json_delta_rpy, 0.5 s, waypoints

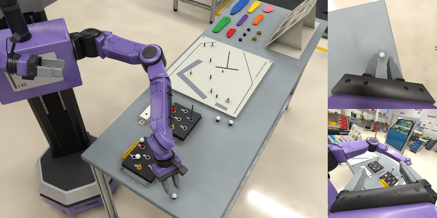R 302 107 1195, 22 94 -25, 91 -11 40, 94. L 677 364 855, 35 7 -94, 19 -98 0, 30. Base. Camera 1157 154 1869, -62 23 -75, 36 93 0

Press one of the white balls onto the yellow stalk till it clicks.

{"right": {"position": {"x": 0.3, "y": 0.0, "z": -0.1}}, "left": {"position": {"x": 13.4, "y": 3.1, "z": -34.9}}, "base": {"forward": -0.1, "left": 0.0, "turn_left": 0.0}}
